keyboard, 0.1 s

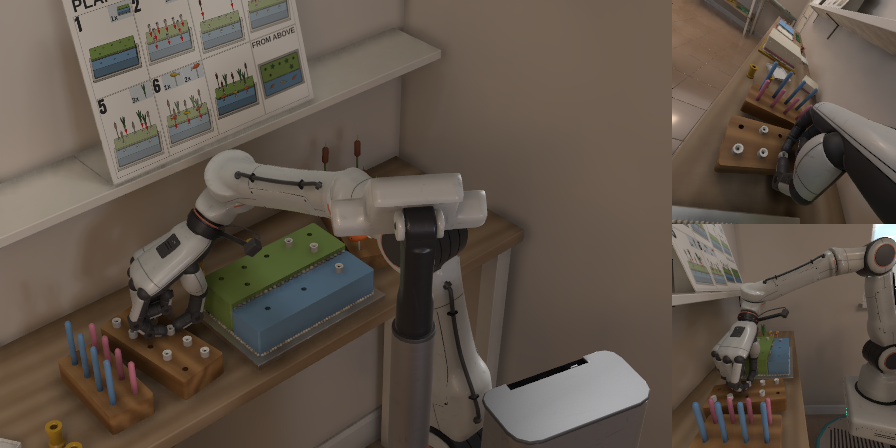R -285 1252 1438, -3 100 -2, -90 -4 -44, 0, tips 24 51 153, 26 81 156, 9 62 98, -14 57 87, -30 57 78. Base. Camera 1292, 0 58 81, 100 0 0

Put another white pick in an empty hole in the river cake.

> r10 thumb 0 2 0 middle 0 0 -2 ring 0 0 -1 little -1 0 -1
